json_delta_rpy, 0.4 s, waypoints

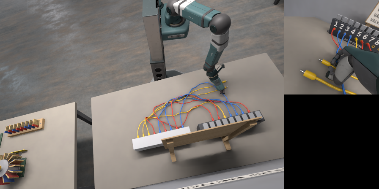R 383 -369 817, 35 8 -93, 21 -98 0, 2, tips 17 35 107, 18 60 108, 6 43 74. Base. Camera 3 -947 2004, -18 43 -89, 98 3 -18

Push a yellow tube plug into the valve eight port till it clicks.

{"arm": {"position": {"x": 0.0, "y": 0.0, "z": -3.1}, "grip": 0.00, "thumb": {"thumb_x": 0.1, "thumb_y": 5.0, "thumb_z": -0.2}, "index": {"index_x": 1.0, "index_y": -5.0, "index_z": 0.0}, "middle": {"middle_x": -0.1, "middle_y": 0.0, "middle_z": 0.2}}}
